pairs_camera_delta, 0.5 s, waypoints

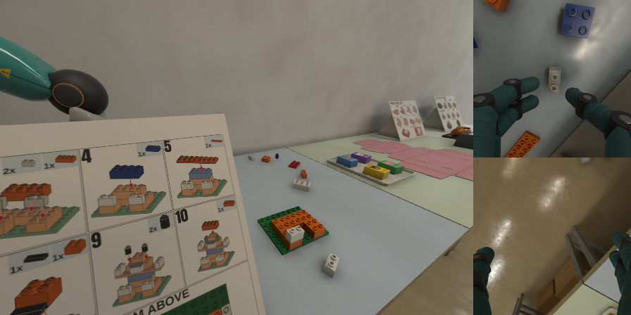R 501 54 -8, 0 93 38, -87 -19 45, 126, tips 0 -75 146, 12 74 147, -12 74 147. L -259 114 346, -3 92 39, 80 26 -55, 29, tips 0 23 145, 12 -22 146, -12 -22 147. Base. Head 22 22. Camera 294, 0 -92 -38

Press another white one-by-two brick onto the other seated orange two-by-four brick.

R: position x=+0 y=+0 z=+0 index index_x=+0 index_y=+0 index_z=+0 middle middle_x=+0 middle_y=+0 middle_z=+0 | L: position x=+2 y=+30 z=+14 grip=+1 thumb thumb_x=+0 thumb_y=+0 thumb_z=+0 index index_x=+0 index_y=+0 index_z=+0 middle middle_x=+0 middle_y=+0 middle_z=+0 | base forward=+0 left=+0 turn_left=+0.0
